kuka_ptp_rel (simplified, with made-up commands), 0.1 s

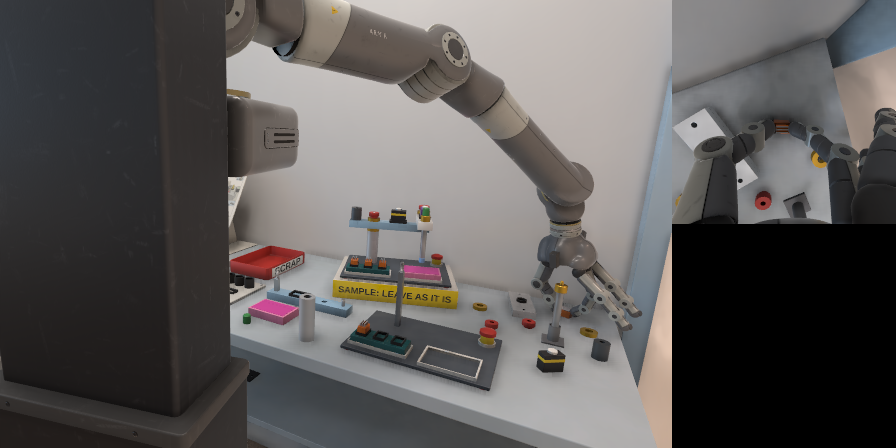R joints 41 87 -21 43 15 47 54, 560 -601 25, 12 -19 -97, -59 -80 9, 17, tips 0 -24 174, 30 118 162, 0 16 175, -30 119 162. Torso joints 915. Base. Camera -419 -293 385, 95 23 -21, 24 -97 4

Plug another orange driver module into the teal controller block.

GRIP(0.9)
SET_thumb({thumb_x 0.0, thumb_y 2.2, thumb_z -0.3})
SET_index({index_x 0.0, index_y -2.9, index_z 2.4})
SET_middle({middle_x 0.0, middle_y -1.7, middle_z -0.6})
SET_ring({ring_x 0.0, ring_y -2.6, ring_z 2.1})
